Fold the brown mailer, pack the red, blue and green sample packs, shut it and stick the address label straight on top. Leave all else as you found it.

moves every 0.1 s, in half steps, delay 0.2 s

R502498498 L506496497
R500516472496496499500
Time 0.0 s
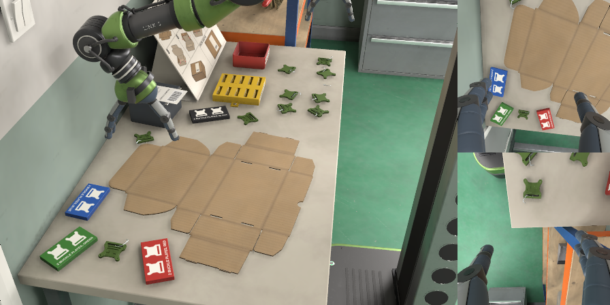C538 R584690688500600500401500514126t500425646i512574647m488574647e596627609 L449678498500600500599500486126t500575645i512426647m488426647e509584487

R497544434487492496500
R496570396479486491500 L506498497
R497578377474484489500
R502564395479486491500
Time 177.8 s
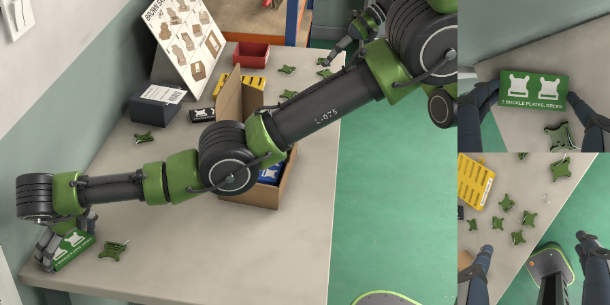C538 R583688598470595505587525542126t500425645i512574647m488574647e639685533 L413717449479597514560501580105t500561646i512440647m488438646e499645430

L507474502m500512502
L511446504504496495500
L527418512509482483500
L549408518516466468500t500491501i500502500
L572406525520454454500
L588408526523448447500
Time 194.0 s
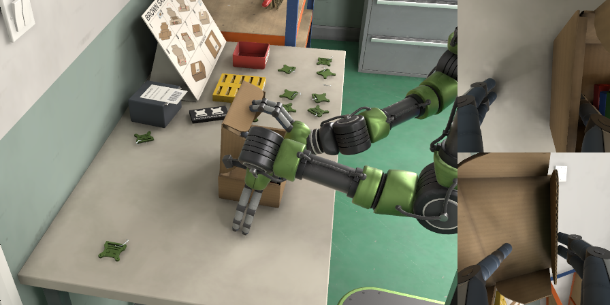C538 R512683516408472528527404492069t500456645i512542647m488542647e641664540 L510717478483598505533501594122t500572645i512432646m488433647e594665427

R510506497 L508482498486496502500t500477504m500499500
R518508497499496498500m500497500 L515452500486494502500
R520508498500496500500 L521422500t500489501m500498499
R524508497i500497500 L527394498495496504500t500509498
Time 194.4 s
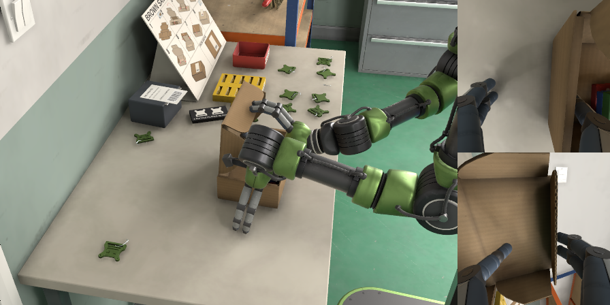C538 R512683515408472527527404492069t500456645i512542647m488542647e642664540 L510716478483598504532502595109t500559648i512432646m488434647e594666427

R524506495500496500500 L531388491502496499500t500519496
R518504497m500498500 L523412472519488492500t500518497
L513448452538478482500t500511498
R504502501 L502484439553468476500t500505499
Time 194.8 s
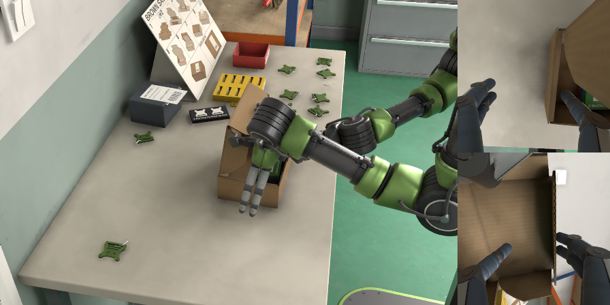C538 R516685515407472525527404493069t500456645i512542647m488542647e645663543 L515699477482598501529505596112t500561647i512432646m488432646e596666426

Ri500498499 L496504432560464471500
Rm500498500 L488508433563464473500
L479506437563464473500
R502502501m500498500 L451484462548472479500
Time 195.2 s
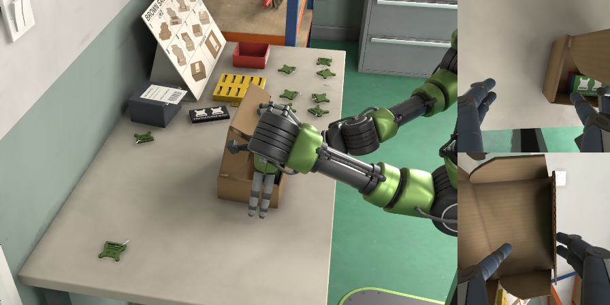C538 R516685515407473524526404493069t500456645i512542647m488542647e645663543 L516695469492597523514478597120t500569646i512432646m488432646e600665425

Ri500498500 L419462489529482487500
L397444512513492494500
L391438527
L411440550
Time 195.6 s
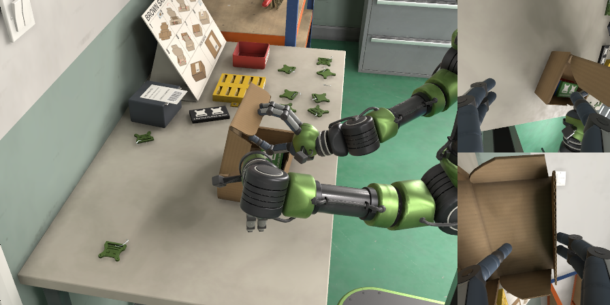C538 R516685515407473524526404493069t500456645i512543646m488543647e645663543 L509693462498586551493449586120t500569646i512432646m488432646e596665426

L438448571
L478462594
L511476607
L533486615
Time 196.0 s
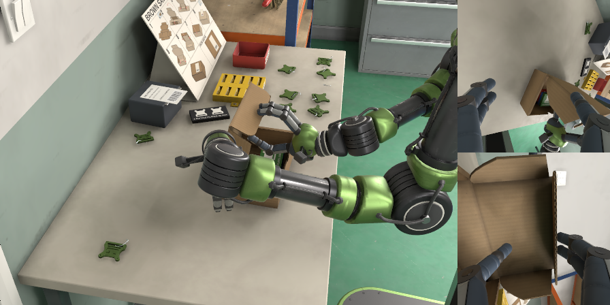C538 R516685515407473524526404493070t500456645i512543646m488543647e645663543 L493684469498585552491448585120t500569646i512432646m488432646e579664426

L540492611
Rm500498499 L531494583
Ri500497501
hold
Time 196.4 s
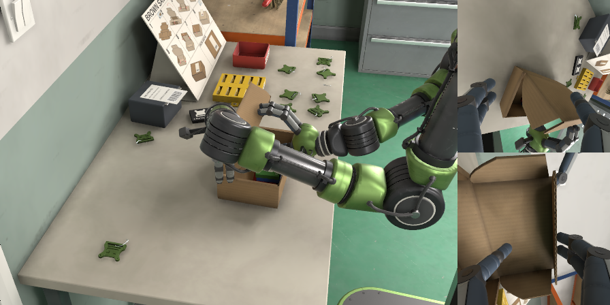C538 R516685515407473524526404493070t500456645i512543646m488543647e645663543 L495681488498586552491448585120t500569646i512432646m488432646e580664429

Rm500497500
Ri500497500
hold
L508502506
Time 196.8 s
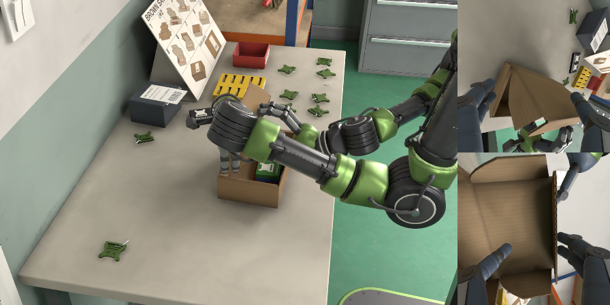C538 R516685515407473524526404493070t500456645i512543647m488544646e645663543 L497680493498585552491448585120t500569646i512432646m488432646e581664430

L522506516502502499500
R496504501499502498500 L529508520
R485510505498502492500 L525506515
R477516507494502479500i500496499
R478524509489502457500m500496500
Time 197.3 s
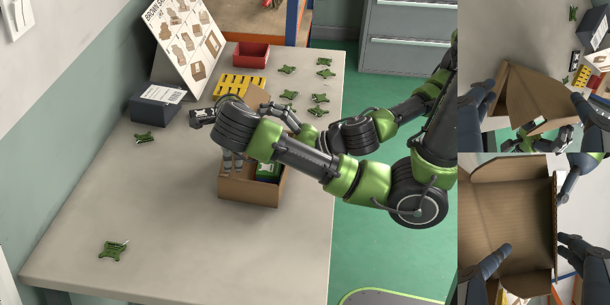C538 R516685515407473525526404493070t500456645i512543647m488543646e645663543 L500681495498585553492447585120t500569646i512432646m488432646e583665429

R487518504485502444500
R501504498484500440500
R516486491483500443500
R528474489483500444500m500501500
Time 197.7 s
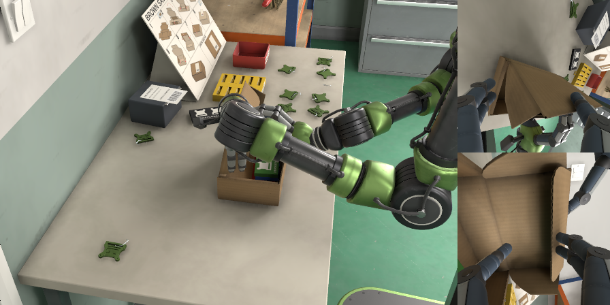C538 R513689516404491527508400497069t500456645i512543646m488542646e643664541 L501682496499585553491447585120t500569646i512432646m488432646e584665429

R528466489486498452500m500502500
R522464491490498467500i500498501
R515468493m500502500
R507478496 Lt500500499
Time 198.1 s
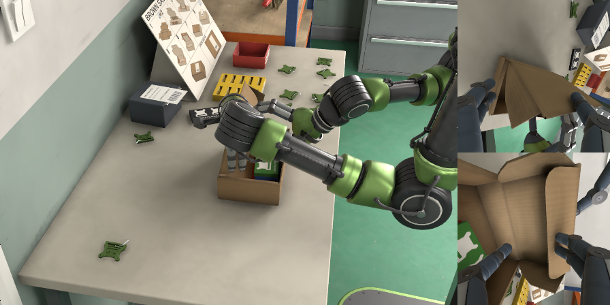C538 R516686515406524526477403507068t500456645i512542646m488541646e642664539 L501682496499585553491447585120t500569646i512432646m488432646e584665429

hold
Ri500500501
L502498499
Ri500501500
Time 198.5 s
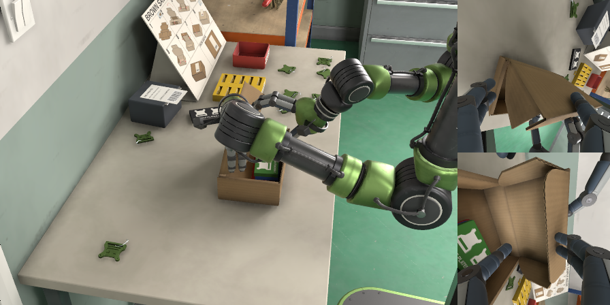C538 R518683514408531525471405509069t500456645i512541647m488543646e641664539 L501682496499585553491447585120t500569645i512432646m488432646e584665429

hold
R504502501500494494500 L510500499501494502500
R511506503498486486500 L520500498499486502500t500500501
R521510502496484478500 L532502495497484505500
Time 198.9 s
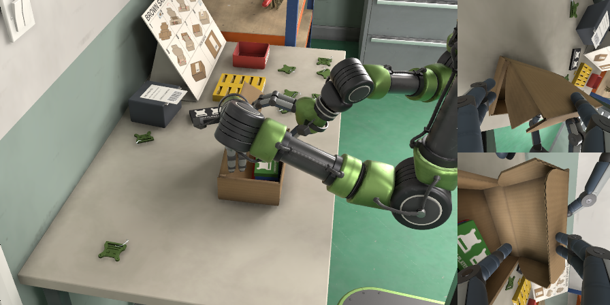C538 R518682514408531525471405508069t500456645i512542647m488543646e641664539 L501682496499585553491447585120t500569645i512432646m488432646e584665429

R530512497495488476500 L536502493495490506500
R536514493494494475500 L538504493493496506500
R538516493494498475500 L536506493493500506500
R536518493495500476500 L534508494493500506500
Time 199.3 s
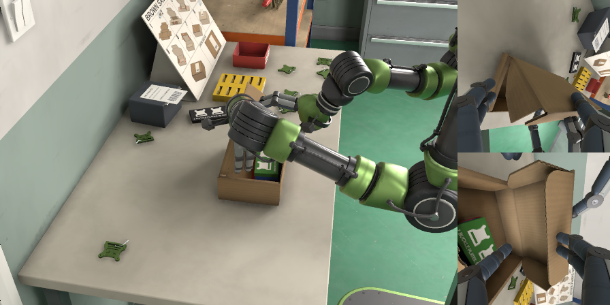C538 R521684514410539518461408508070t500456645i512544647m488543646e642664538 L504682495493586551486448584121t500570645i512432646m488432646e591665428

R536520493497500478500 L533510492
R534522494498500480500i500497500m500498501 L533510492495500504500
R532524495497500482500i500496500 L531512493495500504500t500499500
R530526495497500482500 L532512495493500506500
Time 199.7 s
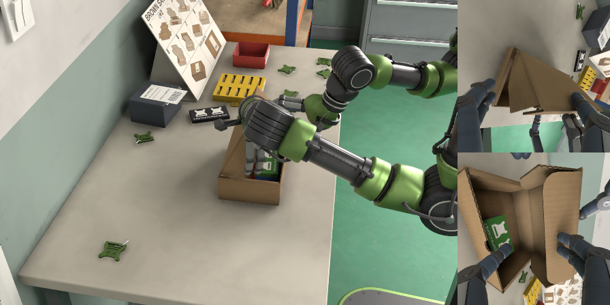C538 R527687513415551516450414509072t500456645i512545647m488544646e642664539 L510683494490587548487451586121t500570646i512432646m488432646e597665426

R528526496497500482500m500496500 L529514493493502506500
R528528496497500484500i500501500 L529516493493502506500
R526530496498500486500i500501500 L527518494
R522532496m500497500 L527518494495500504500
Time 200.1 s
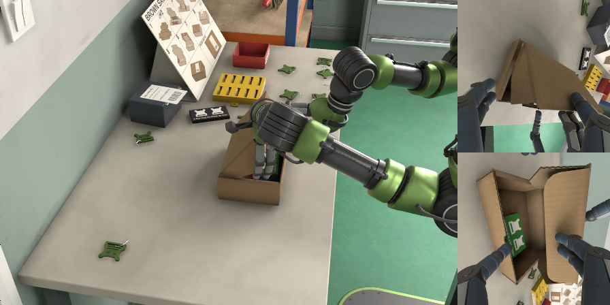C538 R532691512421559515442419511070t500456645i512542647m488545647e643664539 L515685493488588545488453588120t500569645i512432646m488432646e602665424

R520534496498500494500 L527520494495500506500
R518534497 L525520494493500506500
R516536497m500501500 L524522495493500506500t500498501
R512528498m500502500 L520518496
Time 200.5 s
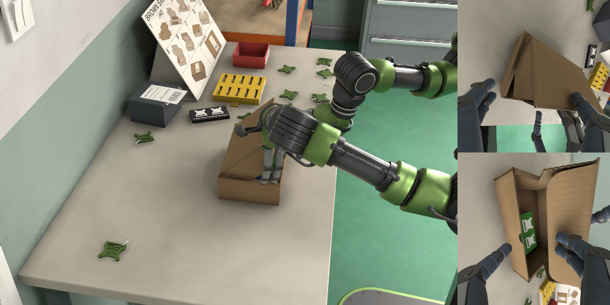C538 R536696511424564514437423511069t500456645i512543646m488541647e644664540 L519689492486589543489456589121t500570645i512432646m488432646e607665421

R506518498
Ri500501500
R500502500
hold
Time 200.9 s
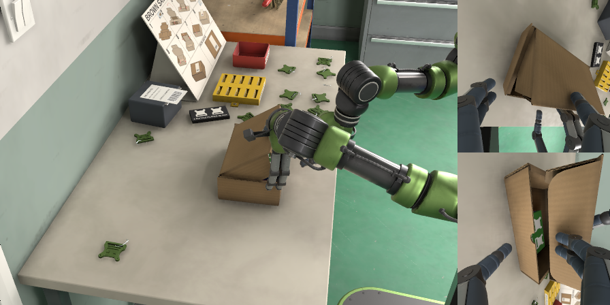C538 R538701511425564514437423512069t500456645i512543646m488542647e646663541 L522692491483590540490458590120t500569646i512432646m488432646e611664419

Ri500501501m500502500
Lt500499500
R501500498 L504500499
R501504498 L508504498498500501500
R503510497m500499500 L511510497497500503500
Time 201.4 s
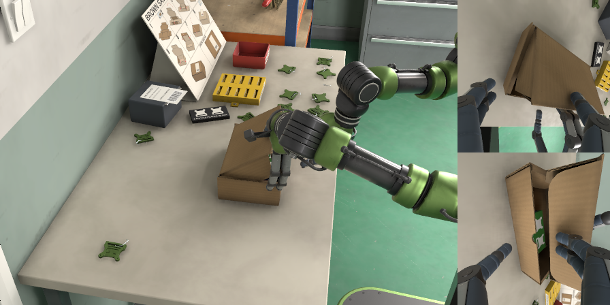C538 R538701511425564514437423512070t500456645i512543647m488543647e647663541 L522692491483590540490458590120t500569646i512432646m488432646e611664419

R506518498i500501500m500499500 L513514496
R506522498 L515518495495502504500
R506522498m500501500 L515520495495502504500
R508522498i500502500m500501500 L515522495495500504500t500498500
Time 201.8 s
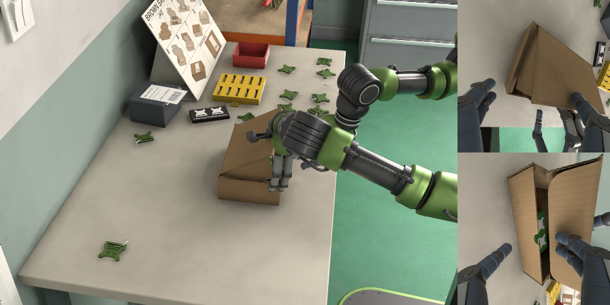C538 R539703510425564514437423512069t500456645i512542647m488543647e647663542 L523693491482590539490459591120t500570645i512432646m488432646e613663418

R512518498i500503500 L513522496495500504500
R524506497 L512518498
R536494493 L510514499497500503500t500497501
R545484491 L508512500
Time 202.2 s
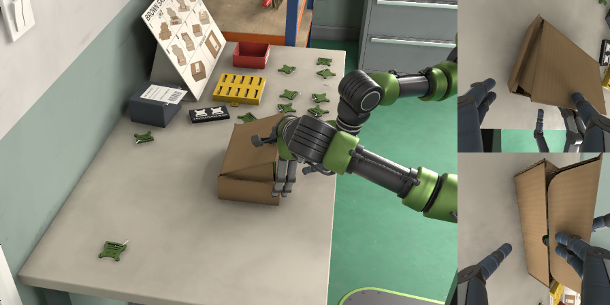C538 R540707510425564514437423512069t500456645i512542647m488542646e648663542 L525696490480591537490461592121t500570645i512432646m488432646e615663417

R550480491i500501500 L506512498497500503500t500497501
R552480491i500499500 L506514498
R546480492 L508518498495500504500t500497501
R532486495 L510526497495500504500t500497502
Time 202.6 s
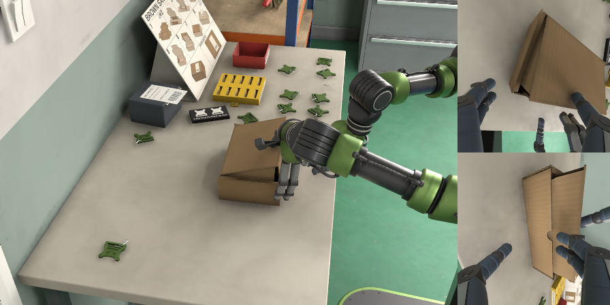C538 R546705509425564514437423512070t500456645i512544647m488543647e651661546 L526699490479591536491462592121t500570645i512432646m488432646e616662416

R518494497 L510530497493500504500
L508532498493500506500
L506530498t500497501
L504528499497500503500
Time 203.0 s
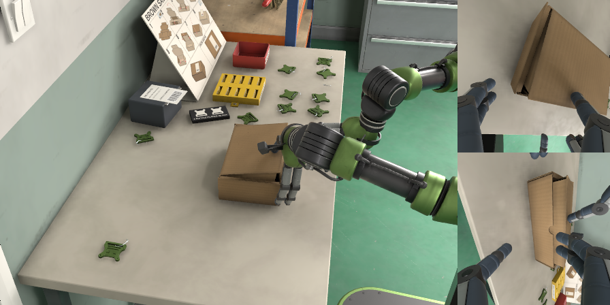C538 R552703508425564514437423512070t500456645i512543647m488543647e654660551 L527702490477592533491464593120t500569646i512432646m488432646e618662414

L504522499
L502512499498500501500
L502506499
Lt500498500
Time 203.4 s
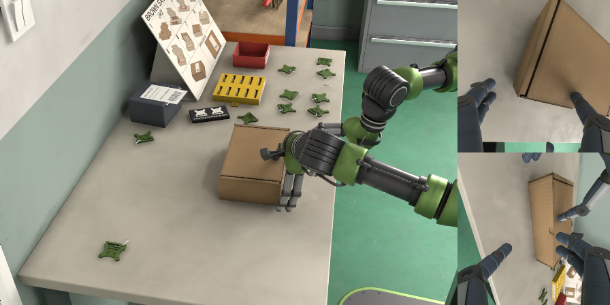C538 R552703508425564514437423512070t500456645i512543647m488543647e654659551 L528707489475592531492466594120t500569646i512432646m488432646e618662413

hold
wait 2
L502476499
L502452499
L500432500t500499500
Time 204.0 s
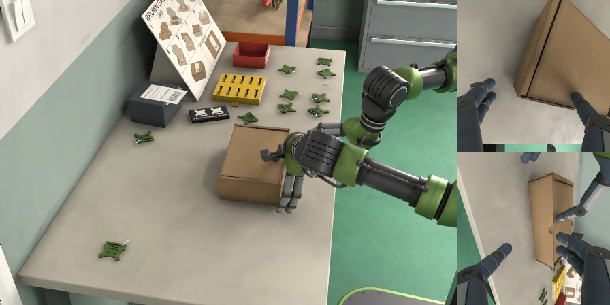C538 R552703508425564514437423512070t500456645i512543647m488543647e654659551 L528708489475592531492466594120t500569645i512432646m488432646e618662413

L500430500t500501500
L499448498t500502499
Lt500502500
hold
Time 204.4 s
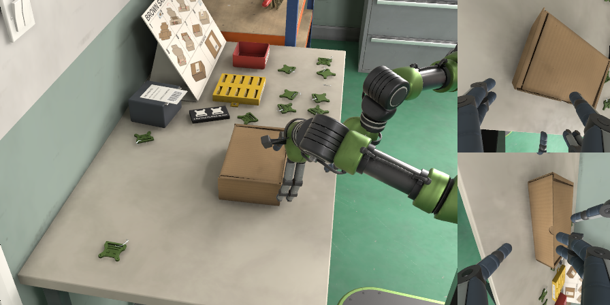C538 R552703508425564514437423512070t500456645i512543647m488543647e654660551 L528698489475592531492466594119t500568646i512432646m488432646e618662413

hold
hold
R473470529501502502500t500504500i500496500m500496500 L472486490494500493500t500496500i500505500m500505500
R446442558501504502500t500512500i500488500m500488500 L444474479486500488500t500489500i500512500m500513500
R420426582501506502500t500512500i500488500m500488500 L420462470480500483500t500489500i500512500m500512500
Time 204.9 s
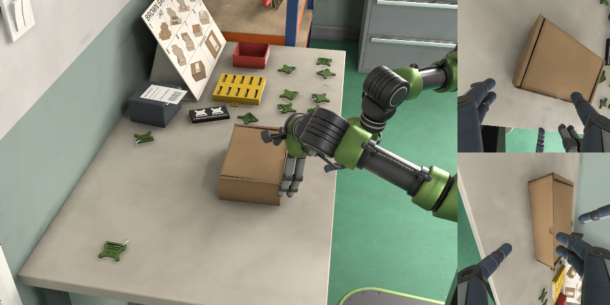C538 R552703508425564514437423512070t500456645i512543647m488543647e654659551 L528696489475592531492466594120t500569646i512432646m488432646e618662413

R409428592503506503500t500512500i500488500m500488500 L412460466478500482500t500489500i500512500m500512500
R402440596504506505500t500508500i500492500 L410460464478500482500t500489499i500512500m500512500
R398454598504506507500t500507499i500494499m500495499 L416460465480500481500t500489499i500512500m500512500
R393470597505506509500t500503500m500497500 L442470474t500489500i500512500m500512500
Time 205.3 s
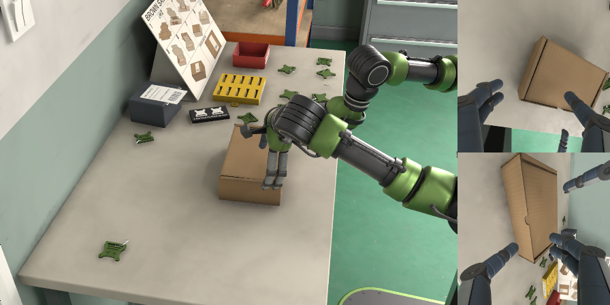C538 R542693519425564516438423513046t500468645i512531647m488531647e652662541 L518691485483596522490476596095t500557646i512445646m488445646e605665422

R391482595505508511500t500504499i500496499m500497499 L471482486491500492500t500487500i500512500m500512500
R388494594506508513500t500512497i500490498m500491498 Lt500488500i500512500m500512500
R388506594505508515500t500501500i500500501m500499500 Lt500488500i500512500m500512500
R388518592505508517500t500506498i500495499m500495499 L504500499t500488500i500511500m500511500
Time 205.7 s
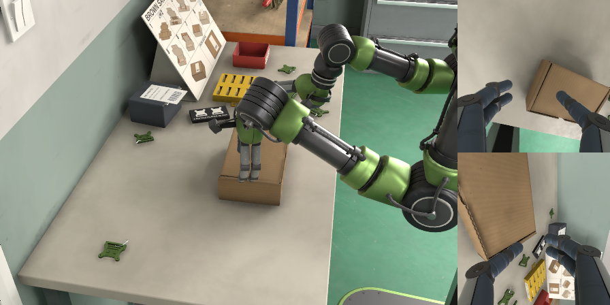C538 R523687536422560520442420513034t500475645i512525646m488526646e639665533 L506686480491599514488485598066t500543645i512460647m488460646e589665428

R387528590506508519500t500495502i500502501m500501501 Lt500494499i500504499m500504499
R388536586506508521500m500501501 L502500499t500498500i500502500m500502500
R389540583506506521500 Lt500496499i500503499m500503499
R397544575506506521500 Lt500488497i500509498m500509498
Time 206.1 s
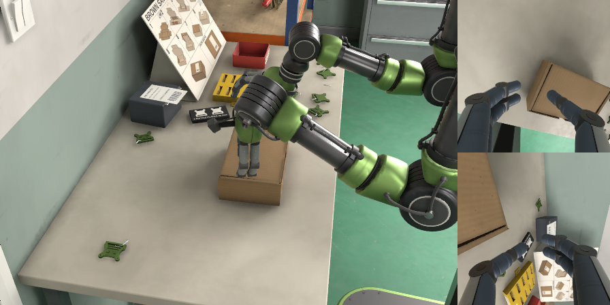C538 R504688551418552524450415514023t500480644i512521646m488521645e624665532 L506686480492599513488486598040t500529645i512472646m488472646e588665429

R406544568506506519500 Lt500498500i500501500m500501500
R412544562503506518500 Lt500493499i500506500m500505500
R421542555503506518500 Lt500505502i500497502m500497502
R444530538 Li500498501
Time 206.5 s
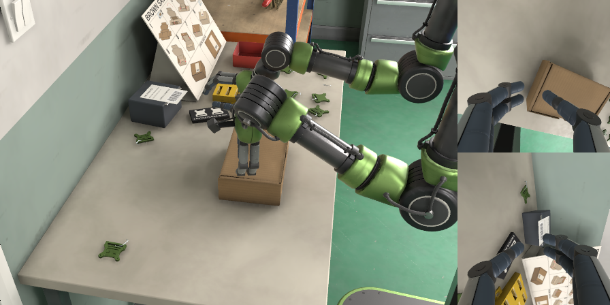C538 R486695565414541529460409512029t500476645i512523646m488523646e612664535 L506686480492599513488486598028t500522644i512477645m488477645e588665429

hold
hold
hold
hold
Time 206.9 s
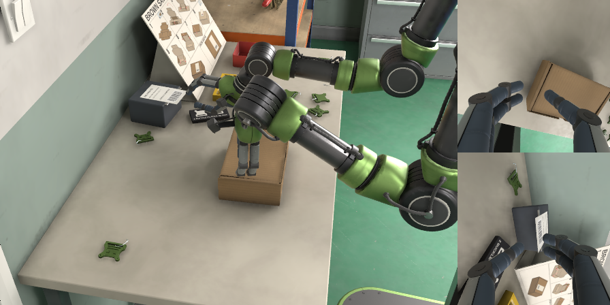C538 R475701573412534532468406512029t500476646i512523646m488523646e603662538 L506686480492599513488486598034t500526645i512475647m488475647e588665429

hold
hold
hold
R501498498 L501500502
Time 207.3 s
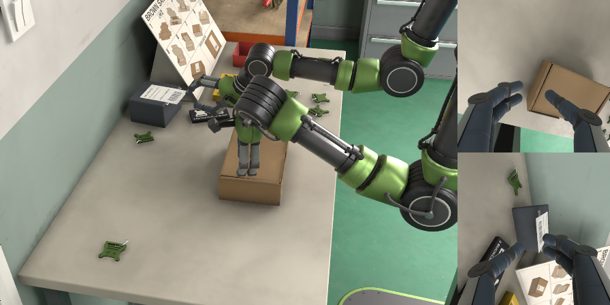C538 R475701573412534532468406512029t500476646i512523646m488523646e603662538 L506686480492599513488486598035t500527645i512475647m488475647e588665429

R501498498
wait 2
R483500505
R466502512
R457502515
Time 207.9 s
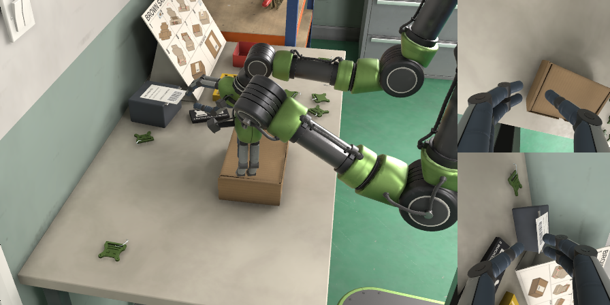C538 R475701573412534532468406512029t500476646i512523646m488523646e603662537 L506686480492599513488486598035t500527645i512475647m488475647e588665429

R458504515
R464500513
R470498511
R481498508
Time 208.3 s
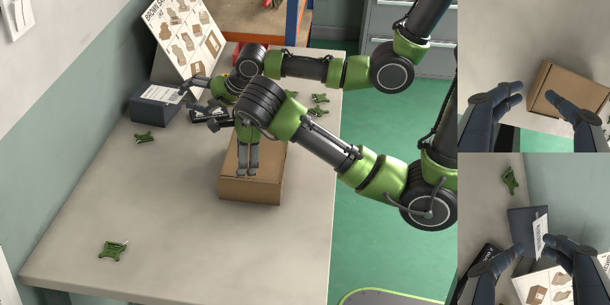C538 R469702575412534532468406512029t500476646i512523646m488523646e596660539 L506686480492599513488486598035t500527645i512475647m488475647e588665429

hold
R498498501
hold
hold
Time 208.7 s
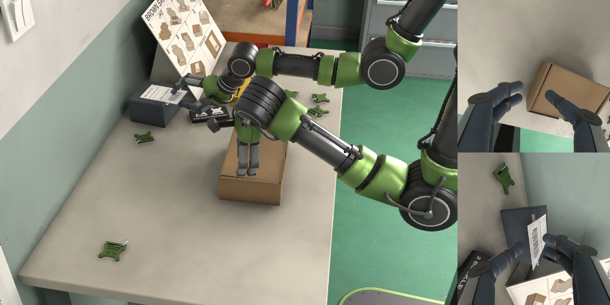C538 R464702577412534532468406512029t500476646i512523646m488523646e592658540 L506686480492599513488486598035t500527645i512475647m488475647e588665429

Rt500505500i500495500m500496500
hold
Rt500505500i500495500m500496500
Rt500505500i500495500m500496500
Rt500505500i500495500m500496500
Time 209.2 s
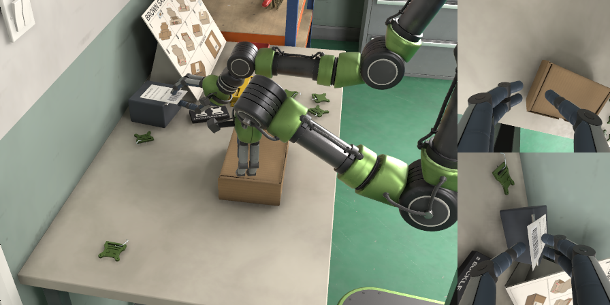C538 R464702577412534532468406512023t500479646i512519647m488520646e592658540 L506686480492599513488486598035t500527645i512475647m488475647e588665429

Rt500505500i500495500m500496500
Rt500505500i500495500m500496500
Rt500505500i500495500m500496500
Rt500505500i500495500m500496500
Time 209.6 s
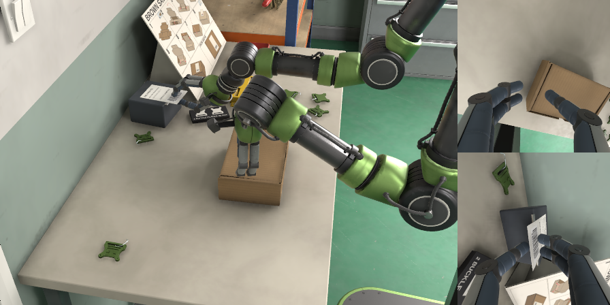C538 R464702577412534532468406512012t500485646i512514647m488516646e592658540 L506686480492599513488486598035t500527645i512475647m488475647e588665429

Rt500505500i500495500m500495500
Rt500505500i500495500m500495500
Ri500499500m500495500
Rt500500499m500495500
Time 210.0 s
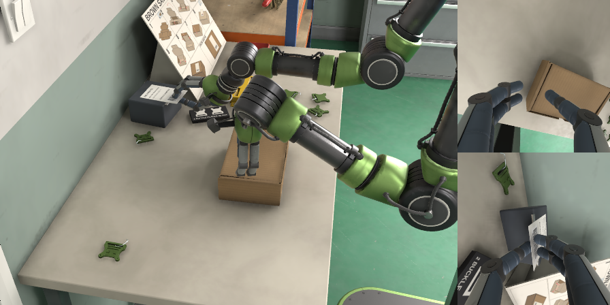C538 R464702577412534532468406512002t500491646i512509647m488511646e592658540 L506686480492599513488486598035t500527645i512475647m488475647e588665429

Rt500503499i500497499m500499500
Rt500506497i500494497m500498498
Rt500510496i500492497m500496497
Rt500510496i500491497m500494497
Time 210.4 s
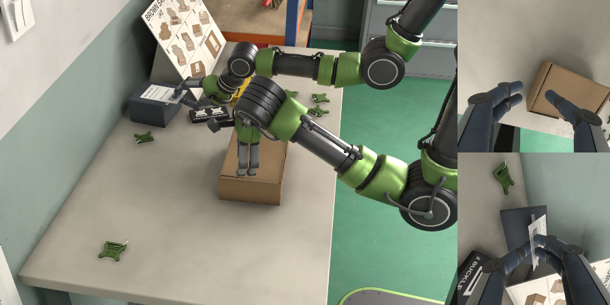C538 R464701577412534532468406512000t500492646i512508647m488508647e592658540 L506686480492599513488486598035t500527645i512475647m488475647e588665429

hold
Ri500491496
hold
hold
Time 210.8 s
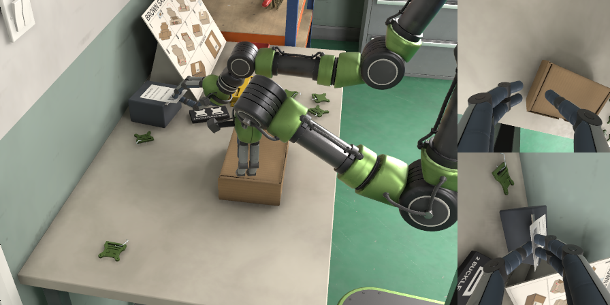C538 R464701577412534532468406512000t500494645i512508647m488508646e592658540 L506686480492599513488486598035t500527645i512475647m488475647e588665429

R502486499
R502474499
R504458499
R506448498
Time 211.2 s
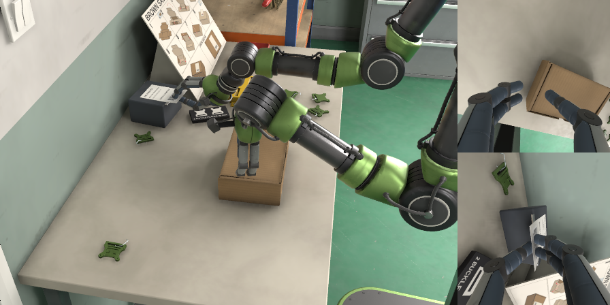C538 R464701577412534532468406512000t500494645i512508647m488508646e592658540 L506686480492599513488486598035t500527645i512475647m488475647e588665429

R508436498
R509428495
R519426486501498502500
R531432472
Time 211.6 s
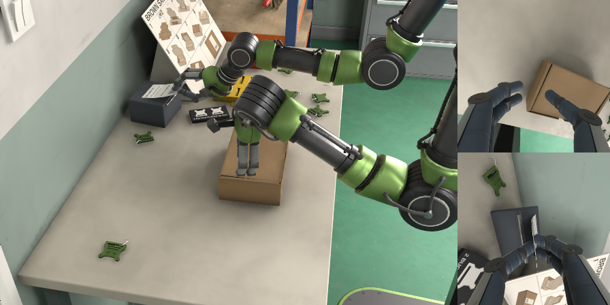C538 R465694576412534532468406512000t500495645i512507647m488508646e592659540 L506686480492599513488486598035t500527645i512475647m488475647e588665429

R554450450501496504500
R572470433502494506500
R587488422502494506500
R590492417502494506500
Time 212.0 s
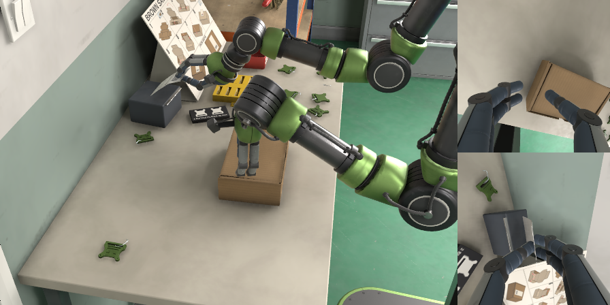C538 R469682572411534531468406511000t500495645i512507647m488508646e597660539 L506686480492599513488486598035t500527645i512475647m488475647e588665429

R590494417502494506500
R590494417502492506500
R589496415502492506500
R590496417502492506500
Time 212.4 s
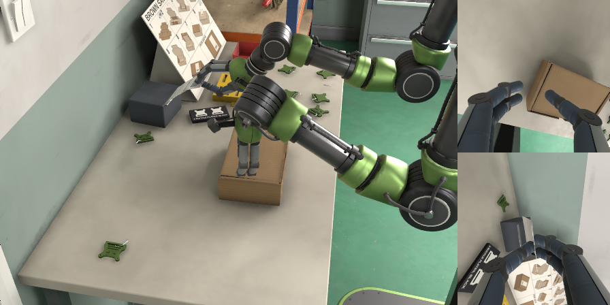C538 R485680557409530528471405509000t500495645i512507647m488508646e617665533 L506686480492599513488486598035t500527645i512475647m488475647e588665429

R590494417502494508500
R590494417502494508500
R589494415502492508500
R589496415502492506500
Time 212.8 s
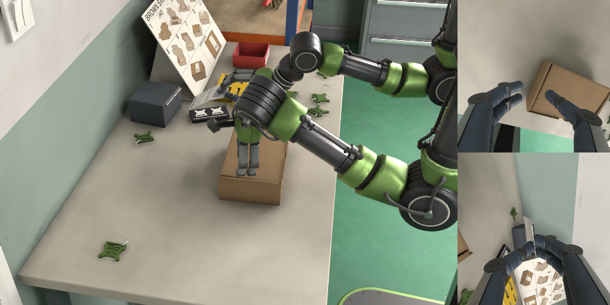C538 R498680545407528525473404507000t500495645i512507647m488508646e630665532 L506686480492599513488486598035t500527645i512475647m488475647e588665429

R589496415502492506500
R588496417502492506500t500507497m500493497
R585504422502492506500
R575514429500494506500
